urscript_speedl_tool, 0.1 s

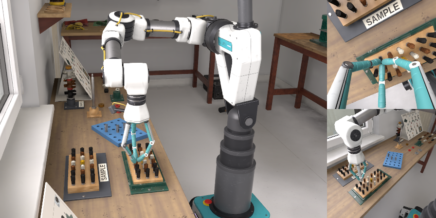R -76 619 1104, 0 100 0, 71 0 71, 2, tips 0 -8 200, 7 4 198, -5 4 197. Base. Camera 700, 1 37 93, 100 -2 0

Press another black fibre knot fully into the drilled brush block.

speedl(in_tool([-0.003, -0.001, 0.050, 0.00, 0.00, 0.00]), a=5)
rq_move(254)
set_thumb([0.000, 0.000, 0.000])
set_index([0.000, 0.000, 0.000])
set_middle([0.000, 0.000, 0.000])
set_base([0.000, 0.000, 0.00])
